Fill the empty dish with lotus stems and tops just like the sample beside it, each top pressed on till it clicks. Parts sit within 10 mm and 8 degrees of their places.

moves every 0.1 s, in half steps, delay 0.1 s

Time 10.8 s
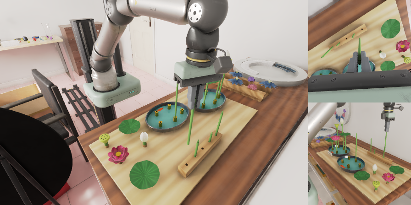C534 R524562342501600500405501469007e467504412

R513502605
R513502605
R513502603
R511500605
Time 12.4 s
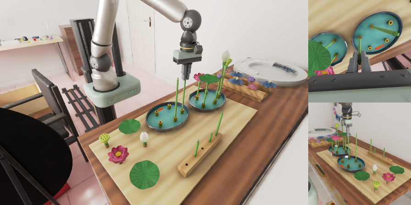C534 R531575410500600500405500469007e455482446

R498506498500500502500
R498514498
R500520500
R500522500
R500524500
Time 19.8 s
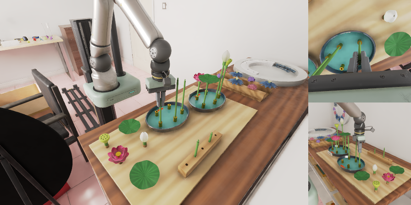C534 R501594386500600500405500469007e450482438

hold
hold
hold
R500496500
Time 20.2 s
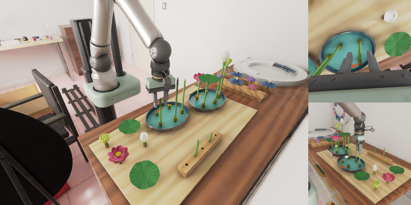C534 R502594386500600500405500469034e450482438

R500472500
R502446496
R514426479
R525424460
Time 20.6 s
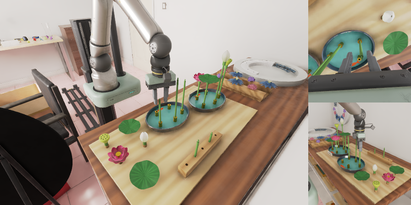C534 R502586385500600500405500469034e447481440

R539452437
R550486419
R556514412
R556526412
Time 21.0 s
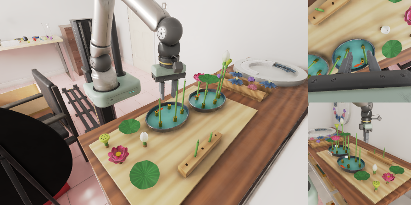C534 R510578373500600500405500469034e453485434

R554532414
R554534414
R554540416
R550548421
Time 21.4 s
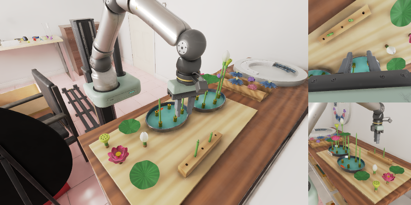C534 R522584354500600500405500469034e466498419

R541568437
R529582456
R516580477
R504566494
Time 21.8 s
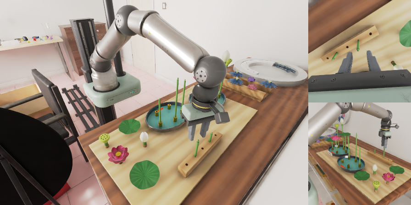C534 R532600339499600500405500469034e476518405

R500538500
hold
hold
R500500500
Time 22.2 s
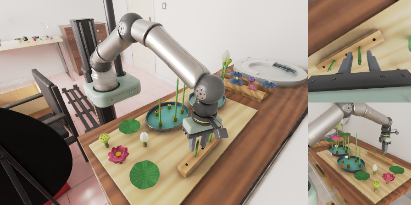C534 R532607339500600500405500469034e477520405

R500500500500500500466
hold
hold
hold
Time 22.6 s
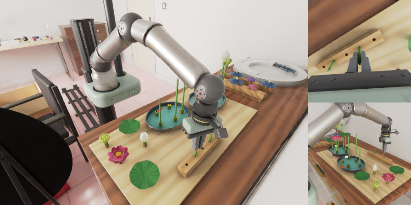C534 R532607339500600500405500469007e477520405

R500496500
R500468500
R498436504
R491414519
R481410539
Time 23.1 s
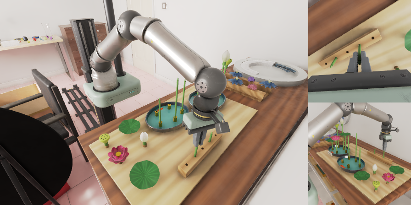C534 R532600339500600500405500469007e475517406

R467430564
R458458585
R453474595
R451482597
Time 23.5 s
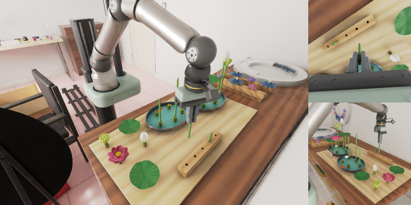C534 R524584355500600500405500469007e465496421

R449486597
R451486599
R453484599
R451484599
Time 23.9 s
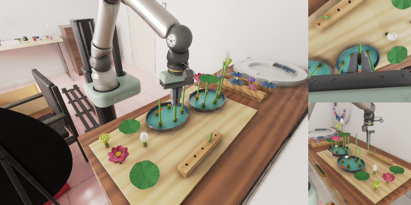C534 R513581376500600500405500469007e452484436

R451492597
R451504595
R458530587
R465556572
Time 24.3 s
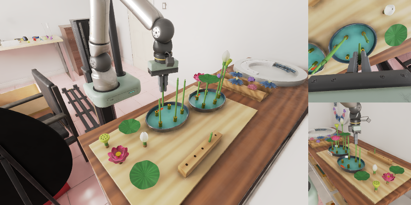C534 R502581397500600500405500469007e440477448

R479568545
R491564519
R498540506
hold
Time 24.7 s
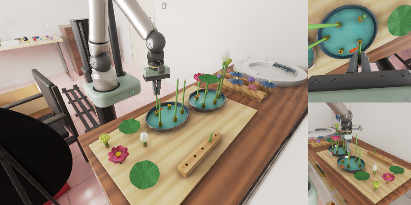C534 R497593406500600500405500469007e441478448

hold
hold
hold
hold
R498506500
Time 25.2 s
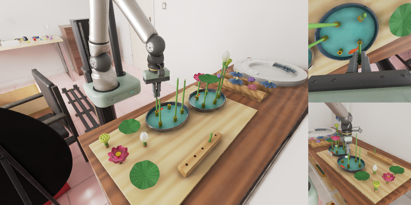C534 R497595406500600500405500469007e442478447

R498514500502500500500
R500520500
R500522500
R500526500
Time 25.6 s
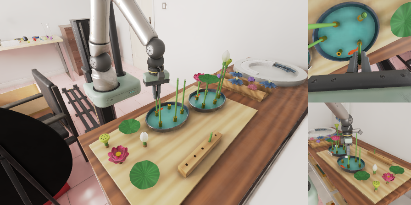C534 R497598406500600501405500469007e444478446

R500528500
R500526500
R500518500
R500510500
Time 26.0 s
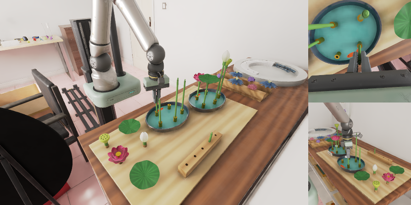C534 R497604406500600501405500469007e447480444

hold
hold
R500500500500500500527
hold
hold
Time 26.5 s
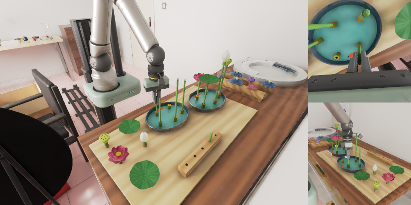C534 R497604406500600501405500469030e448480443

hold
R500496500
R500472500
R500442498498500500500
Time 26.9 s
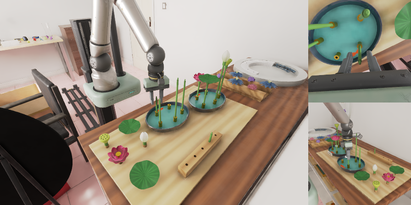C534 R497604406500600501405500469034e448480444

R502416494
R505402490
R512398479
R519404463
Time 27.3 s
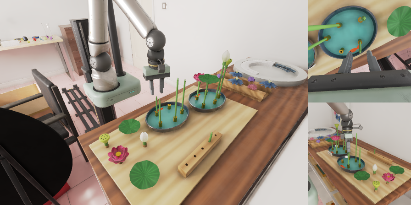C534 R498584404500600500405500469034e437476450

R530424442
R537444424
R546474413
R553498407
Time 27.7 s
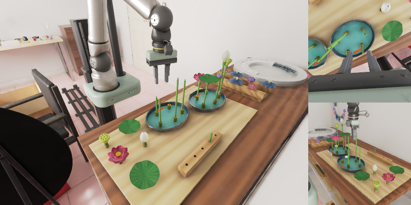C534 R504570393500600500405500469034e440477447

R560512410
R568516417
R577516427
R587518438
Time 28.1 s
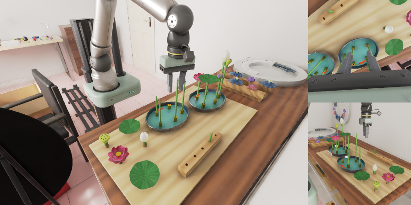C534 R517570374499600501405500469034e455486434

R592524448
R591536456
R581556464
R568574469
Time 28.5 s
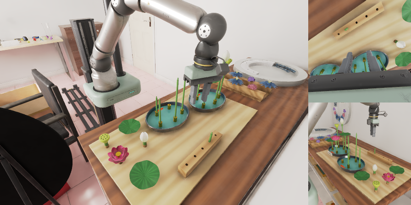C534 R537576362499600500405499469034e471501422

R552590478
R537600485
R523604492
R512604495
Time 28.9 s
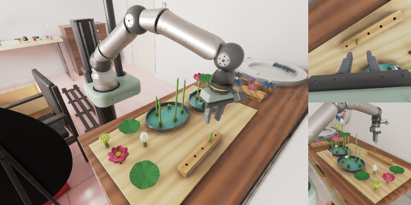C534 R549595357499600500405499469034e482516414

R504590498
R502568500
R500538502
hold
